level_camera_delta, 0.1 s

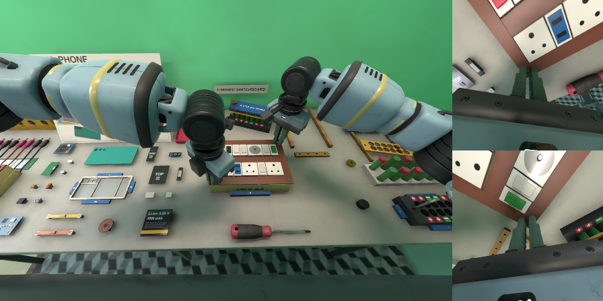R 173 384 367, 1 100 -1, -72 1 69, 7. L -37 384 222, 0 100 0, 72 0 -69, 7. Base. Head 0 50. Camera 448, 0 77 64, 100 0 0

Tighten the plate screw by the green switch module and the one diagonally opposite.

R501500500501557500493 L500500500499556500493 B500500500 E500500
